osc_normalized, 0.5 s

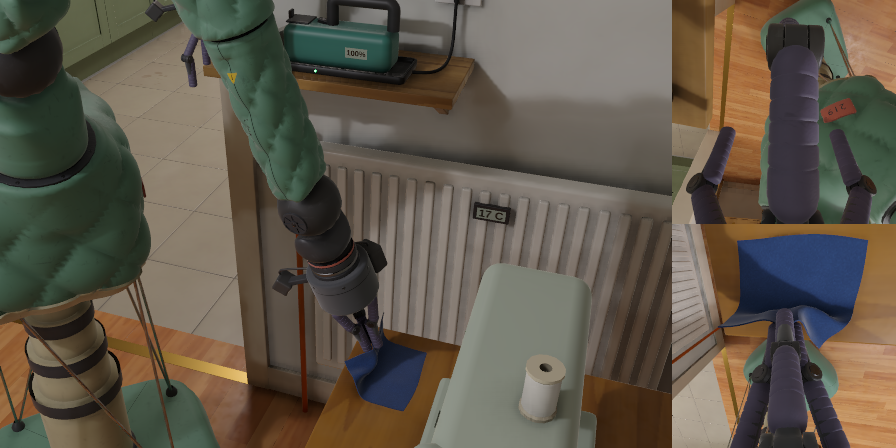R 382 -508 801, 32 -7 -94, -25 -97 -1, 4. L 343 -11 1014, 0 0 -100, 0 -100 0, 102. Camera 12 -1178 1485, 36 76 -54, 90 -43 0

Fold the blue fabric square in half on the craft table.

[0.125, -0.124, -0.072, 0.143, 0.380, -0.027, 0.87, 0.001, -0.002, 0.000, 0.000, 0.000, 0.000, -1.00]
